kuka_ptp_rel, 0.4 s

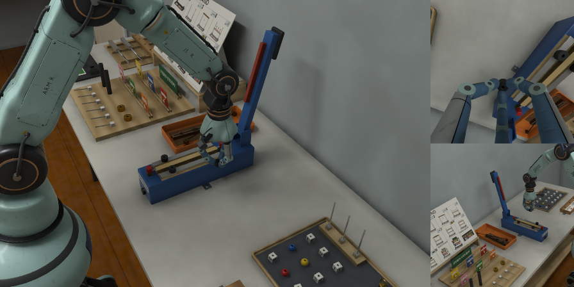R joints 5 20 110 1 41 -98, 439 -40 138, 0 0 -100, -4 100 0, 14, tips 0 -14 146, 14 8 146, -12 7 146. Torso joints 268. Base. Camera 13 -769 863, 39 68 -62, 87 -49 0

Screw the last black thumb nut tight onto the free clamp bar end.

PTP_REL {A1 -5.58, A2 0.84, A3 -1.23, A4 -1.85, A5 0.33, A6 -40.32}
GRIP(0.0)
